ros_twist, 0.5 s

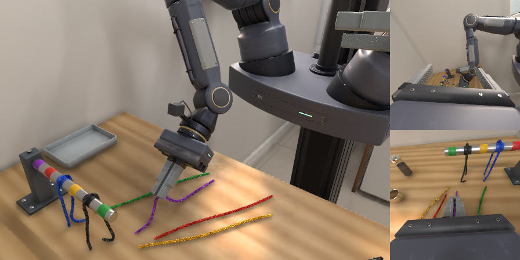R 580 -22 863, 80 12 -58, 15 -99 0, 4. L 404 202 1186, 29 -96 -7, -87 -23 -44, 110. Camera 882 381 1313, -60 -61 -52, -71 70 0

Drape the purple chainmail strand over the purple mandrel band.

right_twist: {linear: {x: 0.050, y: -0.084, z: 0.198}, angular: {x: 0.00, y: -0.02, z: -0.04}}
right_gripper: {position: 0.000}
left_twist: {linear: {x: 0.000, y: 0.000, z: 0.000}, angular: {x: 0.00, y: 0.00, z: 0.00}}
left_gripper: {position: 0.110}
